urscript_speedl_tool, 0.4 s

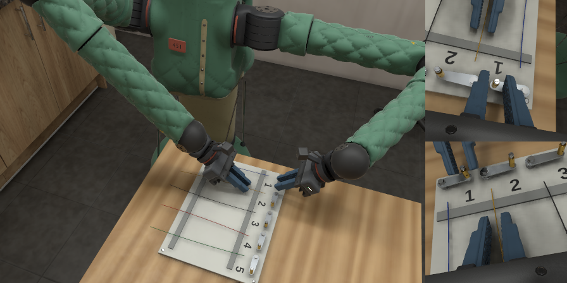R 97 856 671, 72 64 -27, -35 0 -94, 14. L 195 841 668, -66 71 24, 34 0 94, 18. Base. Camera 1679, 1 71 70, 100 -1 0

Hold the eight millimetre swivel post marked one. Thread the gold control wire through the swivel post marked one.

speedl(in_tool([0.000, 0.002, 0.001, 0.00, 0.01, 0.00]), a=5) # right
rq_move(255) # right
speedl(in_tool([-0.002, 0.001, 0.000, 0.00, 0.00, 0.00]), a=5) # left
rq_move(254) # left
set_base([0.000, 0.000, 0.000])
